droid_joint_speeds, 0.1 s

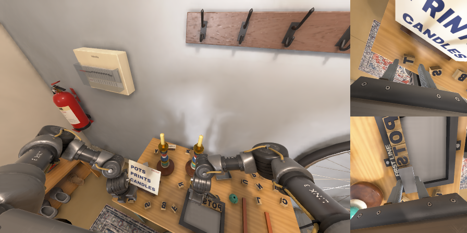R joints 66 5 -114 95 -66 -27 -81, 365 -56 59, 0 0 -100, -99 17 0, 33. L joints 64 46 -122 118 -48 -39 -19, 290 303 54, 0 0 -100, 15 -99 1, 52. Torso joints 932. Base. Camera 133 17 822, 75 15 -65, 19 -98 0

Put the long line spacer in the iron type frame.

[-0.04, 0.00, -0.02, -0.05, 0.04, -0.02, -0.05, 0.79, 0.00, 0.00, 0.00, 0.00, 0.00, 0.00, 0.00, 0.53, 0.000, 0.000, 0.000, 0.00]
